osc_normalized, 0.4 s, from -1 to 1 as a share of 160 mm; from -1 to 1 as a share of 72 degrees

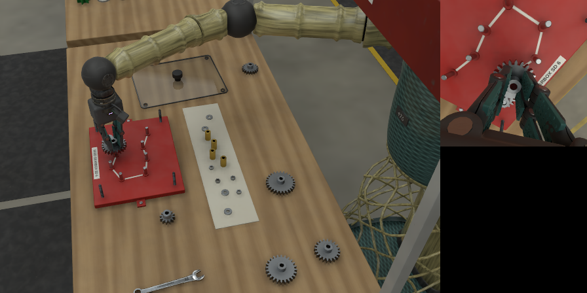R 973 -200 83, -1 1 -100, 95 32 0, 18. Base. Camera 904 878 1090, -16 -69 -71, -98 22 0

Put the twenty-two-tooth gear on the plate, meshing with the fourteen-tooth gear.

[-0.001, 0.000, -0.023, 0.000, 0.000, -0.007, 0.77, 0.000, 0.000, 0.000]
